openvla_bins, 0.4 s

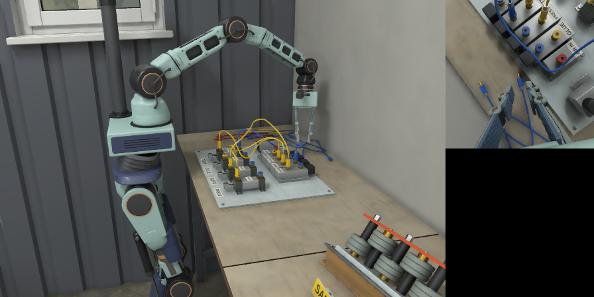R 327 -45 1658, -3 100 8, -98 -4 19, 28. Base. Camera 1454, -3 -94 -33

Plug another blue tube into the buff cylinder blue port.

127 168 132 130 128 129 52 128 128 128
